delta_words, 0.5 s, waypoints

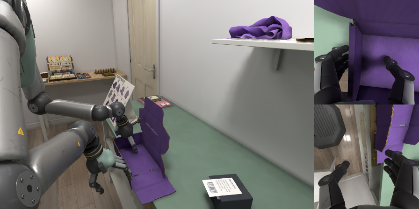R -158 506 544, 31 94 15, 84 -34 42, 87, tips 0 -53 145, 23 52 146, 0 52 147, -23 52 147. L -136 567 876, 24 95 19, 44 7 -89, 84, tips 0 52 145, 23 -50 147, 0 -50 147, -23 -50 147. Base. Camera 591, 0 36 93, 100 1 0

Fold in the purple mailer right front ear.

R right 33 down 37 away 14 tipaway 0 close 32t500513500i500479500m500479500r500480500 L left 2 down 12 away 3 tipaway 2 ccw 1 tipleft 2 close 15t500495502i500500500m500500500r500499500 B500500500
